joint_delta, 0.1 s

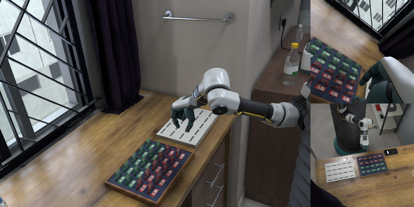R joints 6 1 109 -27 -85 42, 441 -319 953, 5 -4 -100, 68 -73 7, 12, tips 15 28 124, 15 66 125, 6 44 74, -10 40 66, -21 40 59. Torso joints 447. Base. Camera 620 498 1531, -10 -86 -50, -98 16 -9

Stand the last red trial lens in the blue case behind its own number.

done
